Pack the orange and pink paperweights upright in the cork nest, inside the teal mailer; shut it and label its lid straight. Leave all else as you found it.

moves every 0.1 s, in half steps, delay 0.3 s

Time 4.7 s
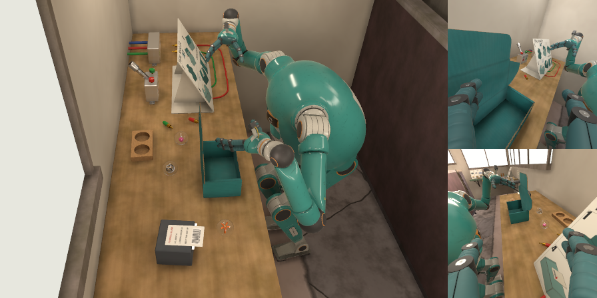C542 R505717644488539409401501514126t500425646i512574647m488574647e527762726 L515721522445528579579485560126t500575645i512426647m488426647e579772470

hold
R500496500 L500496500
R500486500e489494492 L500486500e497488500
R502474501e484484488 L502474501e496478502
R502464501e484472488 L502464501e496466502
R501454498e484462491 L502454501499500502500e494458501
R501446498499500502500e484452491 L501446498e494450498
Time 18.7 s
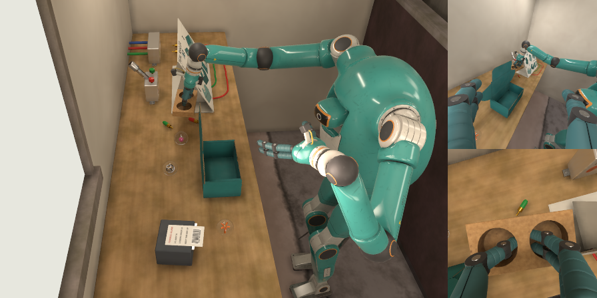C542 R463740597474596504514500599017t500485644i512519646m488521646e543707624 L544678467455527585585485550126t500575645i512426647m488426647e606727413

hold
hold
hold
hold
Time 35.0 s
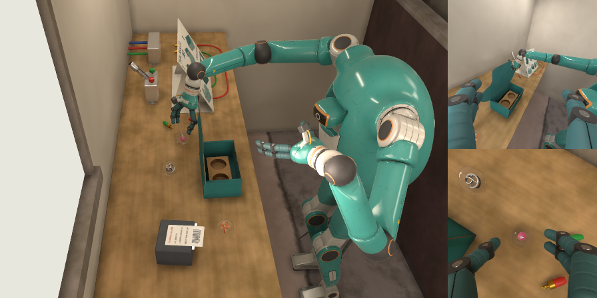C542 R462756576474594478435500576071t500455645i512543647m488544647e542700626 L543678467455527585585485550126t500575645i512426647m488426647e606727414

R500526500
R500526500
R503526500
R503524500
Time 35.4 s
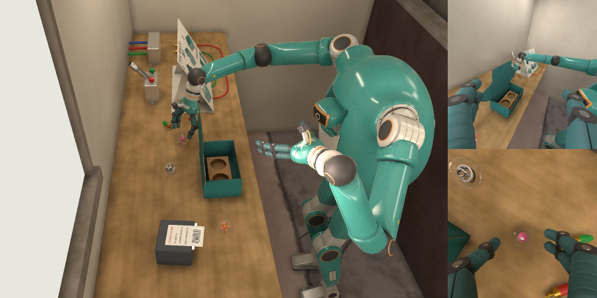C542 R462762576474594478435500576071t500455645i512543647m488544647e542703626 L543678467455527585585485550126t500575645i512426647m488426647e606727414

R501516498
hold
hold
hold
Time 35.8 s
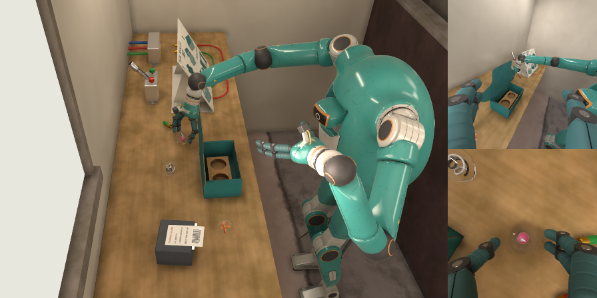C542 R462767576474594478435500576071t500455645i512543647m488544647e543706625 L543678467455527585585485550126t500575645i512426647m488426647e606727414

Rt500505500i500495500m500495500
hold
Rt500505500i500495500m500495500
Rt500505500i500495500m500495500
Rt500505500i500495500m500495500
Rt500505500i500495500m500495500
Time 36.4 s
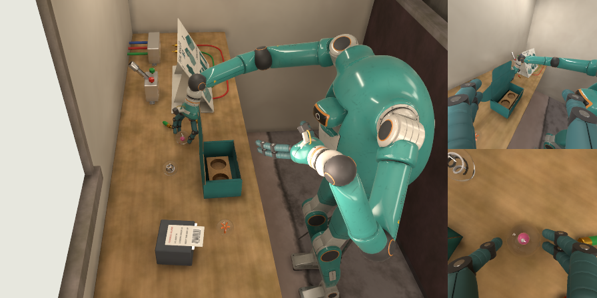C542 R462767575474594478435500576065t500458645i512540647m488541647e543706625 L543678467455527585585485550126t500575645i512426647m488426647e606727414

Rt500505500i500495500m500495500
Rt500505500i500495500m500495500
Rt500505500i500495500m500500499
Rt500502500i500498500m500498500
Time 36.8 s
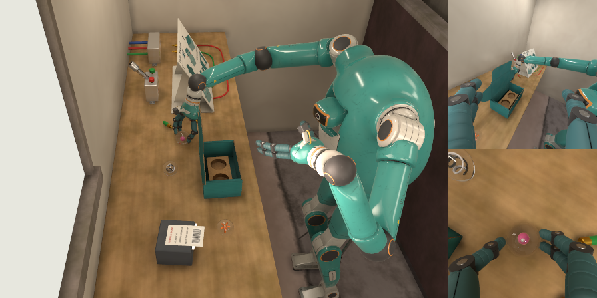C542 R462767575474594478435500576053t500465645i512534647m488535647e543706625 L543678467455527585585485550126t500575645i512426647m488426647e606727414

Rt500510498i500492499m500492499
Rt500518495i500485496m500485497
Rt500522493i500482495m500482496
hold
Rt500522493i500481495m500482496
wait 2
R500478503
R507456508500502500500
R520436523500504500500
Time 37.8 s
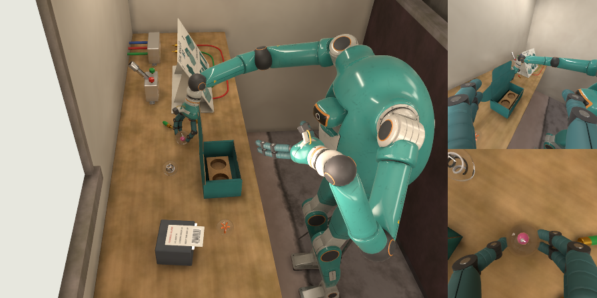C542 R462767575474594478435500576045t500469645i512531647m488532646e543706625 L543678467455527585585485550126t500575645i512426647m488426647e606727414

R541432539500508500500
R561434536500518500500
R576438519500528500500
R580444503500534500500
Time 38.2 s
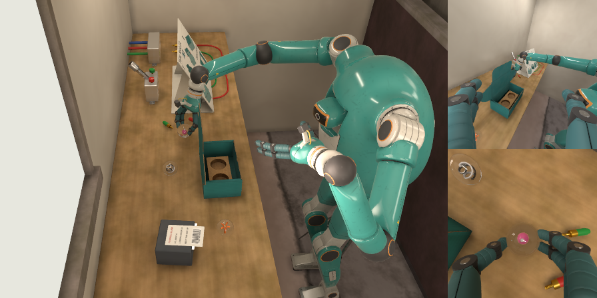C542 R466758579473594479437500577045t500469645i512531647m488531646e544702630 L543678467455527585585485550126t500575645i512426647m488426647e606727414

R578448493498536499500
R571456479498536499500
R562462464500536500500e495496494
R551470446501536498500e477502470
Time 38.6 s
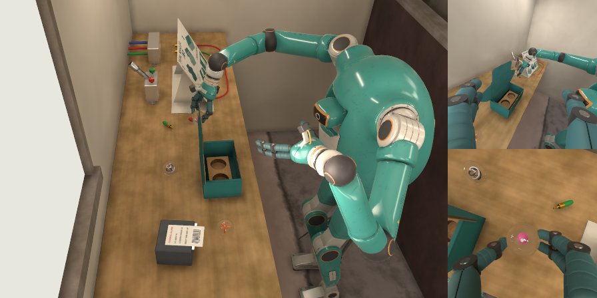C542 R482745582469594484454499589045t500469645i512531647m488531646e551696644 L543678467455527585585485550126t500575645i512426647m488426647e606727414

R542478431501536498500
R537484418500536500500
R533488413500534500500
R528496406500534500500
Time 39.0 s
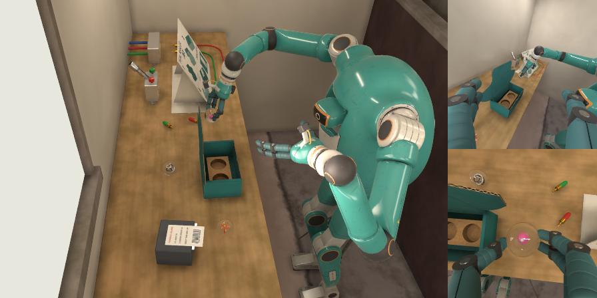C542 R494738574466594493479500598045t500469645i512531647m488531646e550694644 L543678467455527585585485550126t500575645i512426647m488426647e606727414

R522504401500534500500
R516510399502530501500e468500393
R512514404502526501500e474488398
R508512423500522500500e484490418
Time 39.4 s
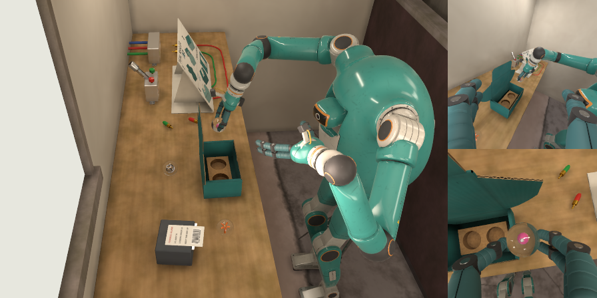C542 R501737555466594501505500600045t500469645i512531647m488531646e541696628 L543678467455527585585485550126t500575645i512426647m488426647e606727414

R507512448500516500500
R502504474
hold
R500498500
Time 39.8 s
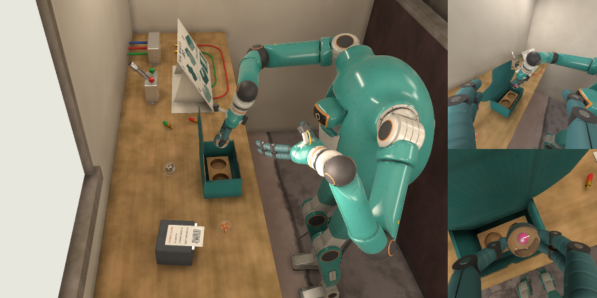C542 R503740537467594508523499597045t500469645i512531647m488531646e536695606 L543678467455528585585485550126t500575645i512426647m488426647e606727414

hold
R500502500
R492522497
R485544496500498500500
R484570495
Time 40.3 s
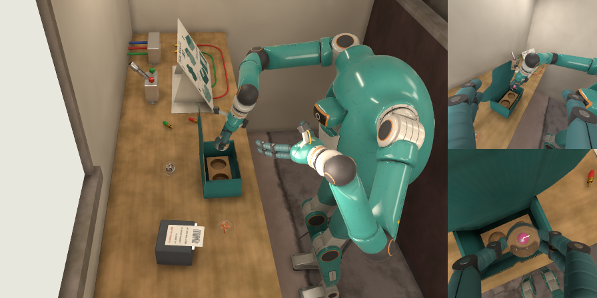C542 R503740535467594509525500597045t500469645i512531647m488531646e535695603 L543678467455527585585485550126t500575645i512426647m488426647e606727414

R488582496499498502500
R494578498
R498562499
R501544498
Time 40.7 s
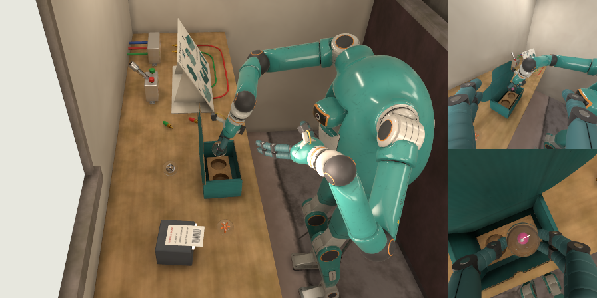C542 R501749534467594509524500597045t500469645i512531647m488531646e536699602 L543678467455527585585485550126t500575645i512426647m488426647e606727414

R502532501
R502514501
hold
hold
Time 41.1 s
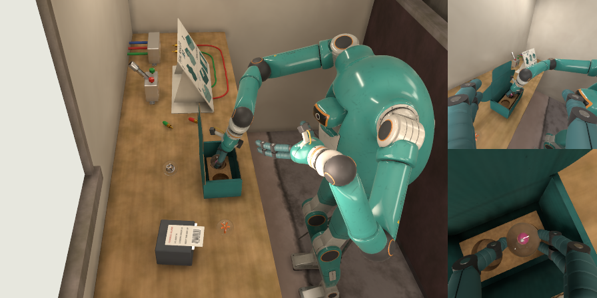C542 R500764534467594508524500597045t500469645i512531647m488531646e538706601 L543678467455527585585485550126t500575645i512426647m488426647e606727414

hold
R500504500t500517496i500486497m500487498 L494514498496494495500t500496500i500504500m500504500
Rt500506499i500495499m500496499 L485532496491488488500t500488500i500512500m500512500
Rt500499500i500501500m500501500 L478546496488482483500t500488500i500512500m500512500
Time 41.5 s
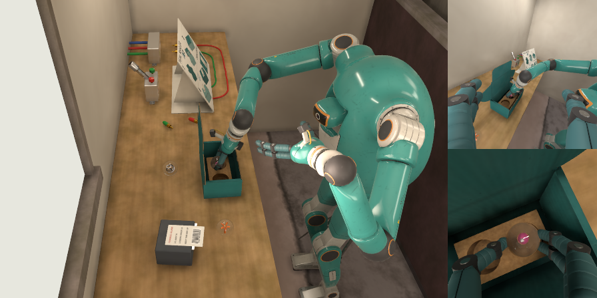C542 R500765534466594508524500597044t500469645i512531647m488531646e538707601 L543678467455527585585485550126t500575645i512426647m488426647e606727414

R500502500t500498500i500502500m500502500 L474556495486478482500t500490500i500511500m500511500
R500486500t500497500i500503500m500504500 L472562494484476481500t500493500i500511500m500511500
R502466501t500496500i500504500m500505501 L472562494483476480500t500495500i500511500m500511500
R503442500t500495500i500504500 L472560494483476480500t500495500i500511500m500511500
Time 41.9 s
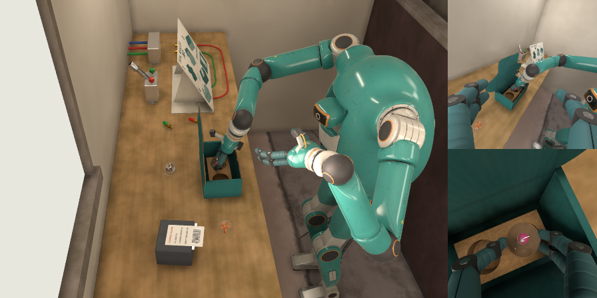C542 R500765534466594508523500597047t500468645i512533647m488532646e538707601 L540686466450537578578481559108t500563646i512438647m488438647e609726412

R506430502 L471562496483476480500t500494500i500504500m500504500
R512422507500498500500 L471562496483476480500t500492500i500504500m500504500
R514422518500494500500m500501500 L471560496483476480500t500499500
R514436541500486503500 L471562496483476480500t500491500i500512499m500512499e482484497
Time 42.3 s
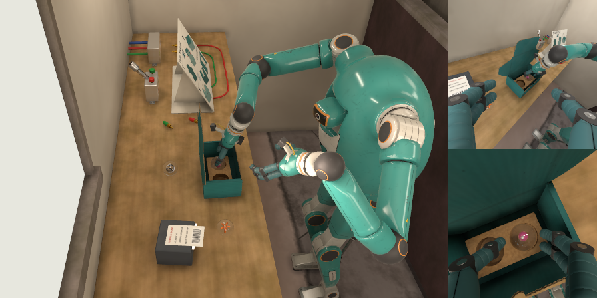C542 R500756534466594508523500597056t500463645i512536647m488536647e537704602 L533700465444554563563478574088t500556646i512451647m488451647e613724410

R513452560501476506500 L471562496483476480500t500497500i500501500m500501500e477488500
R511468571500472507500 L469562494483476480500t500494500i500502500m500502500e470488503
R509472574500472507500 L469560494483476480500t500500499i500495500m500495500
R509478574500472507500 L471564496483476480500
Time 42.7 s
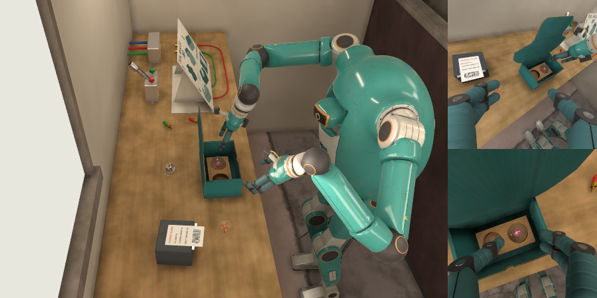C542 R503742540464593505516501599058t500462645i512537647m488537647e536696608 L527714463444569546546480587074t500549646i512458646m488458646e611720408

R507476573500470507500 L471562496483476480500
R509478574500470507500 L469562494483476480500t500501500
R509476574498472506500 L469562494483476480500
R507478573498472506500 L470562497483476480500
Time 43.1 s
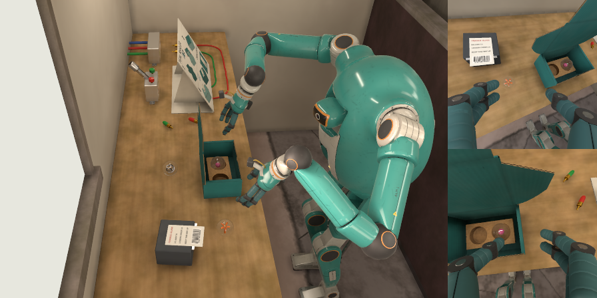C542 R505735555457590496494501600058t500462645i512537647m488537647e541692628 L520727462449582527527485595076t500547645i512454647m488454647e604718409

R507478568500474507500 L471558496484476481500
R506482552501480506500 L477546498486482485500e462512531
R505488536499486504500 L484534498490488490500
R501496518 L491518498
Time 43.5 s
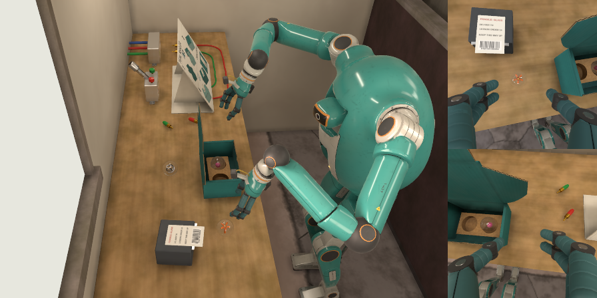C542 R507730571454588486473501596058t500462645i512537647m488537647e552686649 L514741460460591508507495600078t500548645i512453646m488453646e594717414

R501500506 L498506499498498499500
hold
L500500500500500500500
L498504499t500499500i500501500m500501500
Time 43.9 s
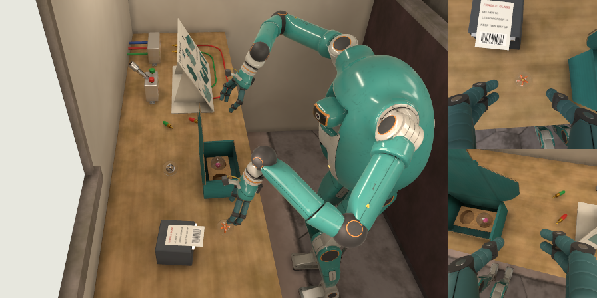C542 R508728578453586482465500594058t500462645i512537647m488537647e561682658 L511747460466594500499500600078t500548645i512453646m488453646e588719419

L494520501t500495500i500504500m500504500
L493542502t500499500i500501500m500501500
L490560503t500495500i500504500m500504500
L489570502t500501500i500499500m500499500
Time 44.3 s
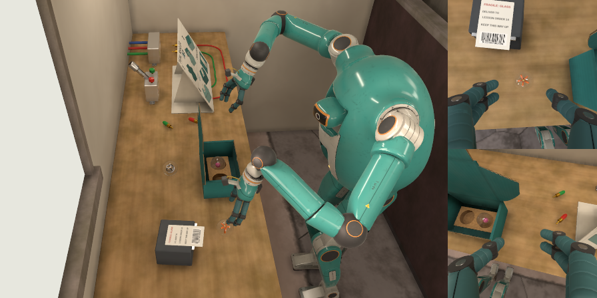C542 R508728578453586482465500594058t500462645i512537647m488537647e561682658 L511748459466594500499500600077t500548645i512454646m488454646e588719419

L489564502t500501500i500499500m500499500
L490554500
L492540501
L494532501
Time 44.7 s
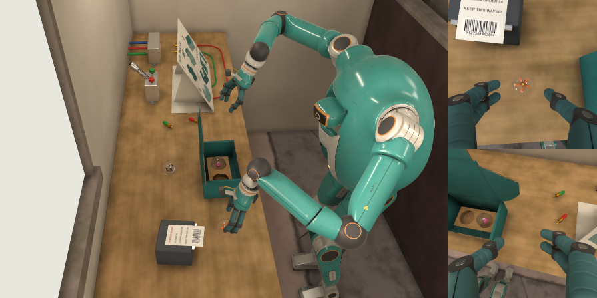C542 R508728577453586482465500594058t500462645i512537647m488537647e561682658 L509759460466594500499500600071t500544645i512456646m488456646e589723421

L497518500
hold
hold
L500500500t500496500i500504500m500504500
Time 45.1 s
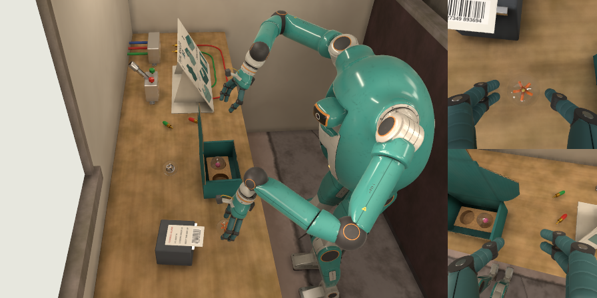C542 R508728577453586482465500594058t500462645i512537647m488537647e561682658 L507769460466594500499500600074t500546645i512455646m488455646e590727422

Lt500495500i500505500m500505500
Lt500495500i500505500m500505500
Lt500495500i500505500m500505500
Lt500495500i500505500m500505500
Lt500495500i500505500m500505500
Lt500495500i500505500m500505500
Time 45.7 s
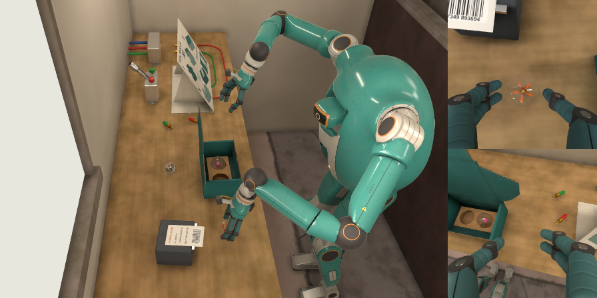C542 R508728577453586482465500594058t500462645i512537647m488537647e561682658 L507769460466594500499500600065t500542645i512459646m488459646e590727422

Lt500495500i500505500m500505500
Lt500501500i500505500m500505500
Lt500501500i500505500m500505500
Lt500499500i500501500m500501500
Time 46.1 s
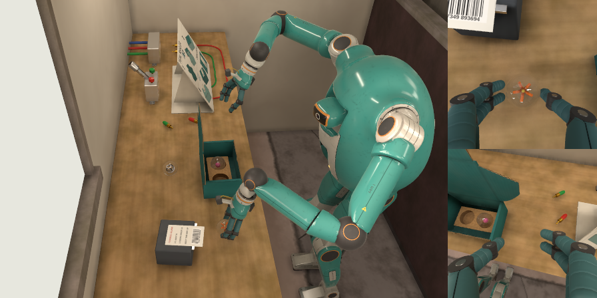C542 R508728577453586482465500594058t500462645i512537647m488537647e561682658 L507769460466594500499500600056t500537646i512464647m488464647e590727422

Lt500490498i500505499m500505499
Lt500481496i500511498m500511498
Lt500476494i500517496m500517496
Lt500478494
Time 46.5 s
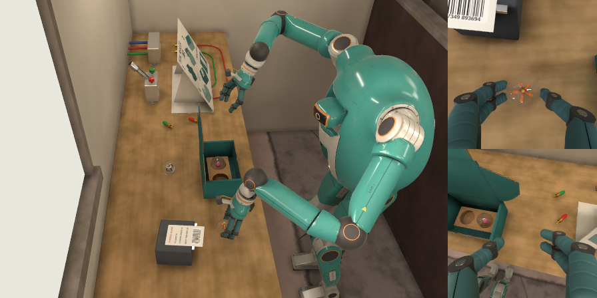C542 R508728577453586482465500594058t500462645i512537647m488537647e561682658 L507769460466594500499500600050t500535646i512468647m488468647e590727422

Lt500477493i500518495m500519495
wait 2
L500478500e496498499
L499454502e488490499
L498434516500496500500
L498426533500492500500
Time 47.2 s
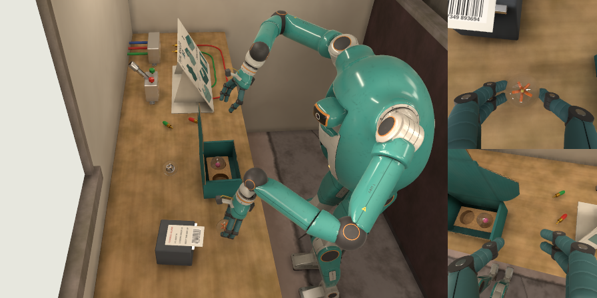C542 R508728577453586482465500594058t500462645i512537647m488537647e561682658 L507769460466594500499500600047t500533645i512469646m488469646e590727422

L498434559500488500500
L497442578500482500500e440480540
L497446588500480500500e432460537
L497446588500480500500e429438534
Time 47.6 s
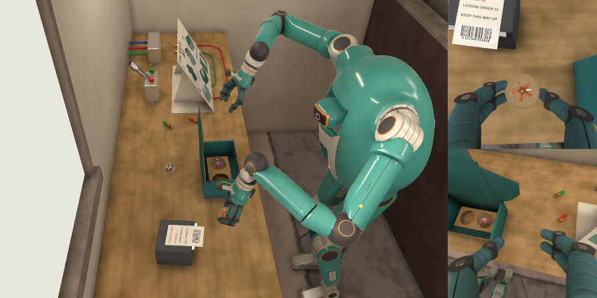C542 R508728577453586482465500594058t500462645i512537647m488537647e561682658 L506757463466594499496500600046t500533645i512469646m488469646e585724423

L498448586498480499500e429428537
L497450588500480500500e433424545
L497462590500480500500e436428555
L496476595500478500500e442432564
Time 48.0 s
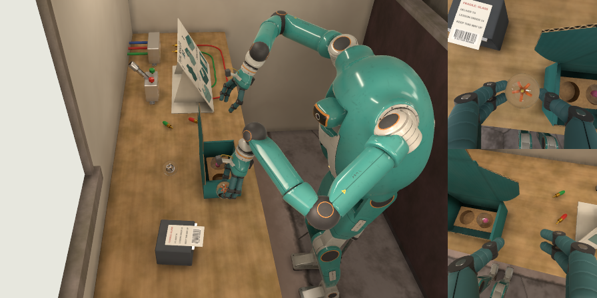C542 R508728577453586483465500594058t500462645i512537647m488537647e561683658 L506745481466594494482500598046t500533645i512469646m488469646e571716431

L498500596501478498500e449440571
L497514590500480500500e459460574
L499524567500484500500e473492562
L499522544502490501500e486508542
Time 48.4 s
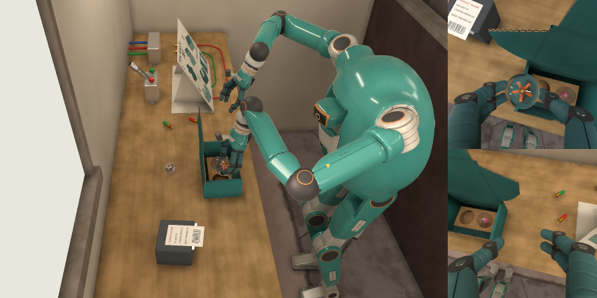C542 R508728577453586483465500594058t500462645i512537647m488537647e561683658 L505737503468594488465500594046t500533645i512469646m488469646e558700443

L499512522502494501500
hold
hold
hold
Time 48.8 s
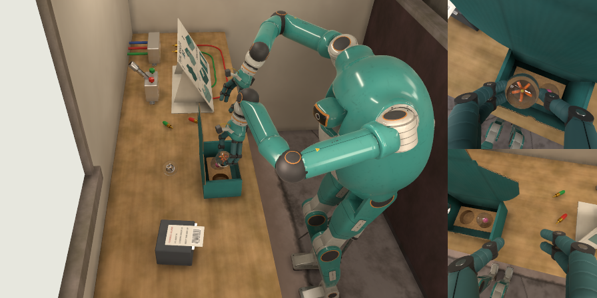C542 R508728578453586482465500594058t500462645i512537647m488537647e561683658 L504742516469594485456500590046t500533645i512469646m488469646e551696456

L494522501
L488546503500498500500
L488572503500496500500
L490582503500496500500
L496578502
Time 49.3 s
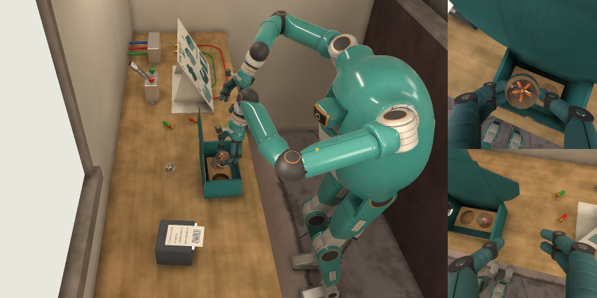C542 R508728577453586482465500594058t500462645i512537647m488537647e561682658 L504744516469594485455500589046t500533645i512469646m488469646e551697457

L499562502
L500544500
L500530500
L503514500
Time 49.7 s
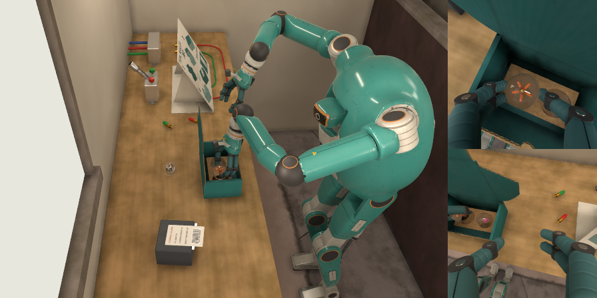C542 R508728577453586482465500594058t500462645i512537647m488537647e561683658 L502760517470594484453500588046t500533645i512469646m488469646e552705460

Lm500517497
L503512500
hold
R500498500500498500500t500504500i500496500m500496500 L503514500t500483496i500513497m500513498
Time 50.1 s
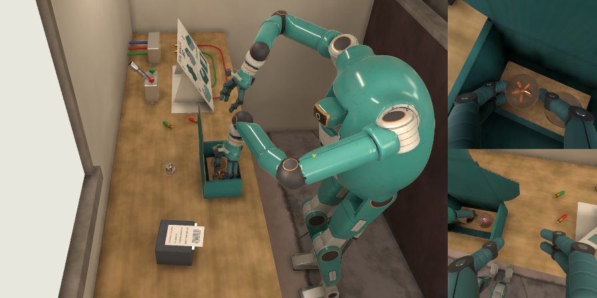C542 R508728577453586482465500594058t500462645i512537647m488537647e561682658 L501766517469594484453500588046t500533645i512470646m488469646e553708460

R496498499500496500500t500505500i500495500m500495500 Lt500494499i500505499m500504499
R491498498500492500500t500505500i500495500m500495500 Lt500501500i500499500m500499500
R488496496501486498500t500505500i500495500m500495500 Lt500502500i500498500m500498500
R485494496501482498500t500505500i500495500m500495500 L503508500t500503500i500497500m500496501
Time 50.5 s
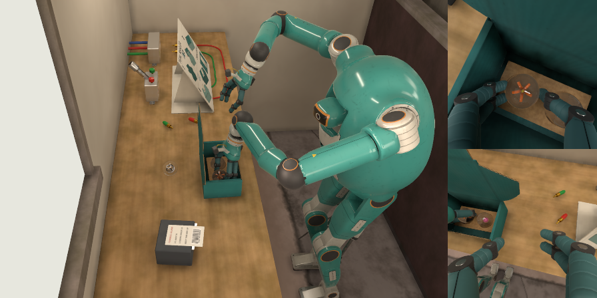C542 R508728577453587482464500593057t500462645i512537647m488537647e561683658 L501766517470594483453501588046t500533645i512469646m488469646e553708460

R482492494500480500500t500507499i500494499m500494499 L504486501t500504500i500496500m500495501
R482492494500480500500t500502500i500498500m500498500 L504456501t500504500i500495500m500492502
R484492495500478500500t500507499i500494499m500494499 L507420500
R484494495501478498500t500499500i500500501m500501500 L514404498500502500500t500501500m500497501
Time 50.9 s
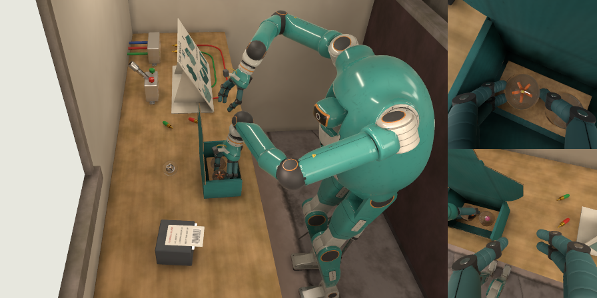C542 R506728577456587479456500590044t500469645i512530647m488530647e561682658 L501766517470594483453500588051t500536645i512467646m488469644e553708460

R482496494501478498500i500501500m500501500 L516412489500514500500
R483498492501478498500 L511430478502526501500
R483498492501478498500t500498501 L506454472502534501500
R483496492502480501500 L503470470502538501500
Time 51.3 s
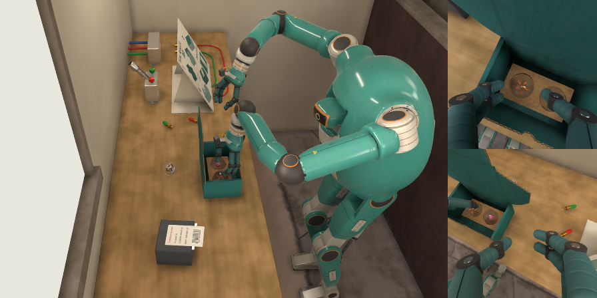C542 R502726575460587472442499582034t500474645i512526646m488526646e561682657 L503752517469594484454500589060t500539645i512462646m488462646e552701458

R482494494502480501500 L501478468500538500500e521492448
R482494494501478498500 L500478467502538501500
R482496494501478498500 L500480467502538501500
R482496494501478498500 L501480466502538501500
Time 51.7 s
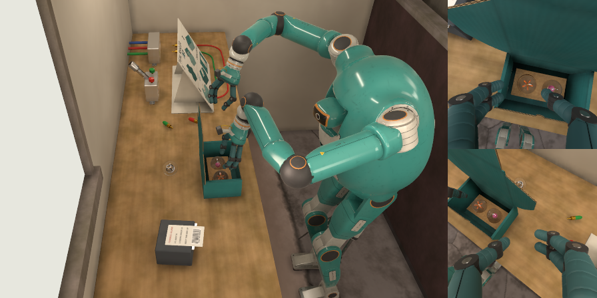C542 R499725574465588467430499571040t500471646i512528646m488528646e559683656 L505741512465593492476499597060t500539645i512462646m488461646e554694448

R482496494501478498500 L501478468502540501500
R483496492501478498500 L501478468502540501500
R482496494500480500500 L501480468502538501500
R482494494500480500500 L500480467502538501500
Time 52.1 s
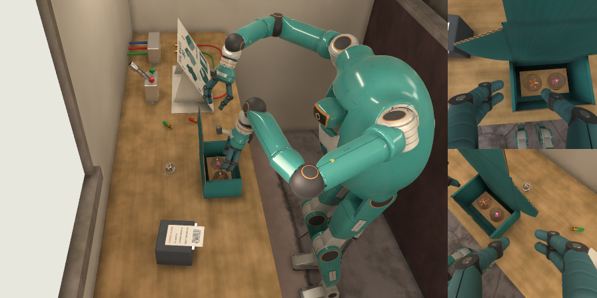C542 R495724572471588463419498559040t500471646i512528646m488528646e556683653 L505736505464593503504498600060t500539645i512462646m488461646e559692437

R482496494501478498500 L500478467502538501500
R482496494501478498500 L500478467502538501500
R483496492503478500500 L500478467502540501500
R483494492502478501500 L500478467502540501500
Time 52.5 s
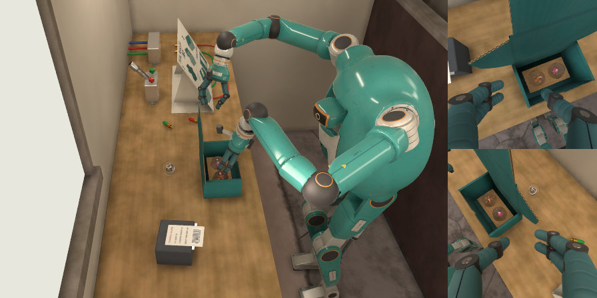C542 R491723571478589460411499545040t500471646i512528646m488528646e553684649 L505731498465593514533498594060t500539645i512462646m488461646e565689428

R482494494501478498500 L496480469502538501500
R482496494501480498500 L493482472500538503500
R482496494501480498500 L488484473500540503500
R483496492501478498500 L484486475502540501500
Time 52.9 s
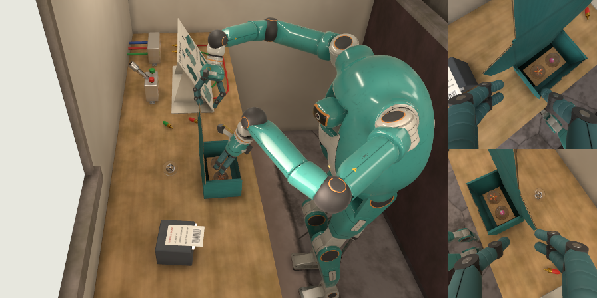C542 R488722569485589458405498530040t500471646i512528646m488528646e549685644 L506726492470592525559497581060t500539645i512462646m488461646e571687421

R483496492500478500500 L477488478502538501500
R482494494502478501500 L472490481500538503500
R482494494503480500500 L465494486500538503500
R483494492501480498500 L461496488502540501500
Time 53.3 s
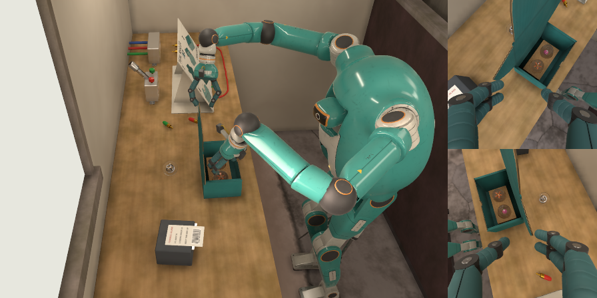C542 R484721568494590457401500514040t500471646i512528646m488528646e545685638 L503722486477591533579498561060t500539645i512462646m488461646e573686420

R484496495501482498500 L456498489502540501500
R485498496500484500500 L453500492500536503500
R491498496500488500500 L461500495500530503500
R494498498502492501500 L472502497499522502500
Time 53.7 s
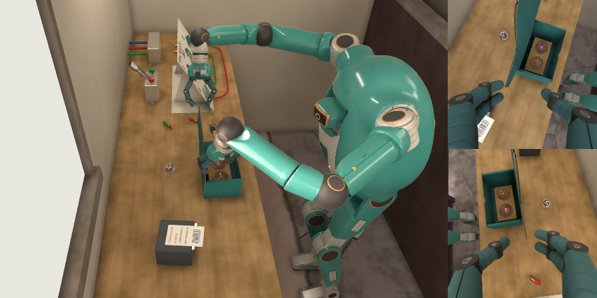C542 R481719566501590457400500498040t500471646i512528646m488528646e541684631 L497721483486591540593499536060t500539645i512462646m488461646e568686425

R497498498502496501500 L485500496499512502500
hold
hold
hold
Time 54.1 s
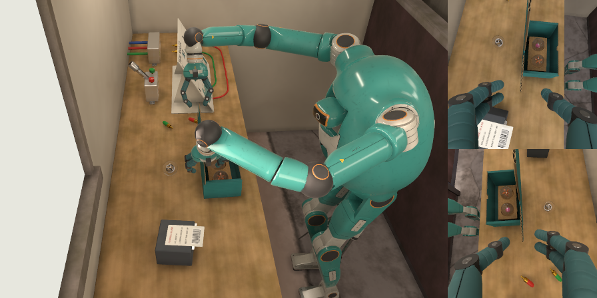C542 R478719566505590458401500489040t500471646i512528646m488528646e539683626 L489721481495590542599499514060t500539645i512462646m488461646e561685434

R500520493t500506499i500492500m500492500 L500520507t500492500i500508500m500508500
R502540487i500490500m500490500 L498538516t500488500i500512500m500512500
R503550482t500505500i500496500m500496500 L497548520500502500500t500488500i500512500m500512500
R502542481t500504500i500496500m500496500 L497540520t500488500i500512500m500512500
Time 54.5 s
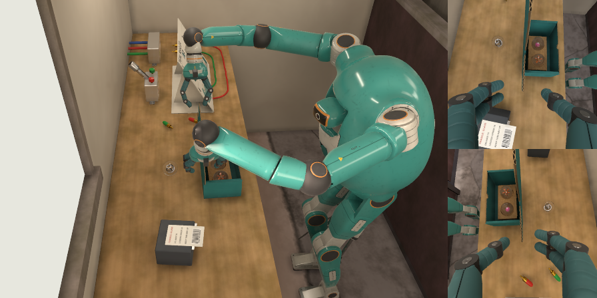C542 R478719565505591458401500488040t500471646i512528646m488528646e539682625 L488721481495591542599500512060t500539645i512462646m488461646e560685434

R503538482t500504500 L498536516t500495500i500504500m500504500
R504532485t500502500i500498500m500498500 L499532512t500492498i500506499m500506499
R502520491t500510497i500492498m500492498 L500518507t500497500i500503500m500503500
Rt500502500i500498500m500498500 L499506504t500497500i500504500m500505500
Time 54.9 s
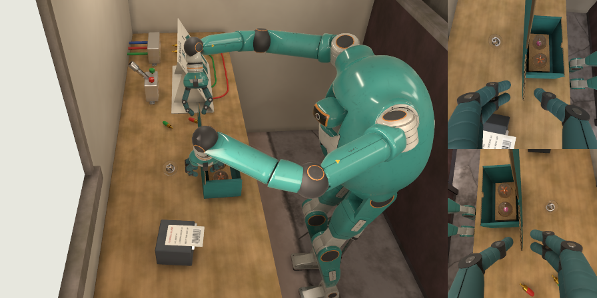C542 R479728562505591458401500488026t500477645i512521646m488521646e539687625 L487729485495591542599500511034t500526645i512475646m488474647e560690436

Rt500509497i500493498m500493498 Lt500498500i500502500m500503500
Rt500497502i500503501m500503501 Lt500485494i500511496m500512496
Rt500500502i500498501m500498501 Lt500496500i500504500m500505500
Rt500501502i500498501m500498501 Lt500499502i500502501
